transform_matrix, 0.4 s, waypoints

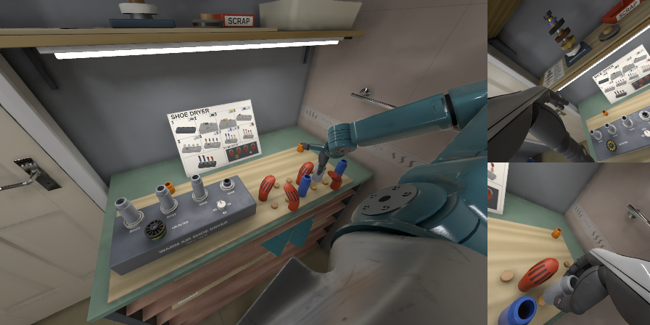R 273 -607 129, 0 0 -100, 34 -94 0, 31, tips 15 21 124, 21 68 125, 4 67 125. L 402 -79 616, 0 0 -100, -100 0 0, 96, tips 15 12 123, 21 -106 124, 4 -106 125. Base. Camera 118 -57 563, 57 -51 -64, -67 -74 0
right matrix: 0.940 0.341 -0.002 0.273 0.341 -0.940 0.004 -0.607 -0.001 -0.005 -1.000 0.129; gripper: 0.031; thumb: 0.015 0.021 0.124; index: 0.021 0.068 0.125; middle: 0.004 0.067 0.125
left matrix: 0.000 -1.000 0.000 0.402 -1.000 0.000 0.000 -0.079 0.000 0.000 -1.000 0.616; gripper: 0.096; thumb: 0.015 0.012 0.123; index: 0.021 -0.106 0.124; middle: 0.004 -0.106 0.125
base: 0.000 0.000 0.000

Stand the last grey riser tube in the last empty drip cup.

right matrix: 0.926 0.378 -0.001 0.348 0.378 -0.926 0.002 -0.560 0.000 -0.002 -1.000 0.169; gripper: 0.016; thumb: 0.016 0.035 0.122; index: 0.021 0.060 0.123; middle: 0.004 0.062 0.124
